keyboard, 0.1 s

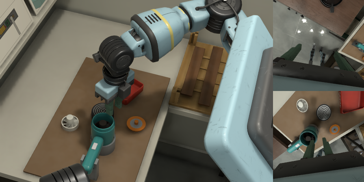R -1 988 861, 0 100 0, 64 0 77, 27. L -70 854 383, 0 100 0, 4 0 100, 110. Base. Camera 1151, 5 73 68, 100 -7 0

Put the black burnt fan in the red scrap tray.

R> a9 f2 s7 q1
